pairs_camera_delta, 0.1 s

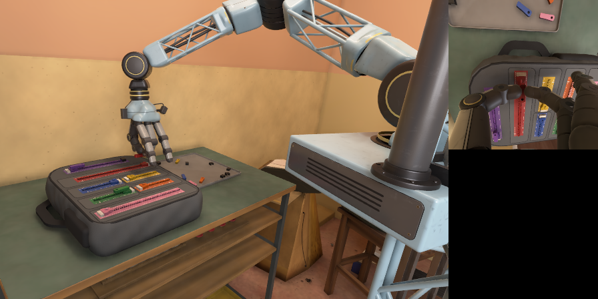R -265 14 982, 1 98 22, 72 15 -68, 4, tips 0 -15 159, 30 101 174, 0 12 161, -30 101 173. Base. Camera 1184, 9 -95 -30

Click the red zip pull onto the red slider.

position x=+0 y=+1 z=+0 grip=-4 thumb thumb_x=+0 thumb_y=+21 thumb_z=-15 index index_x=+0 index_y=-2 index_z=+1 middle middle_x=+0 middle_y=-31 middle_z=-23 ring ring_x=+0 ring_y=-2 ring_z=+2 | base forward=+0 left=+0 turn_left=+0.0
